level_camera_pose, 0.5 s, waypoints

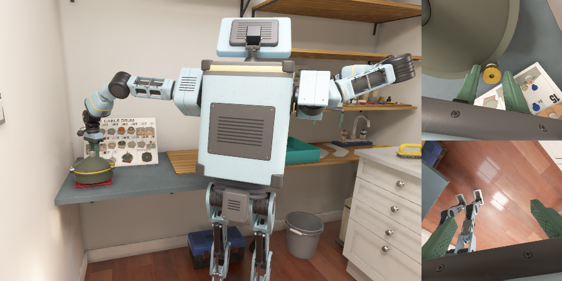R 598 242 1314, 0 100 0, 95 0 -31, 110. L -620 448 1363, 0 100 -1, -83 0 55, 33. Base. Camera 1359, 1 25 97, 100 -3 0
R649560578500600500595500469110 L345612591500600499417500555033 B500500500

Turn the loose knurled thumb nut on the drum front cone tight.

L345612591500600499404499471012
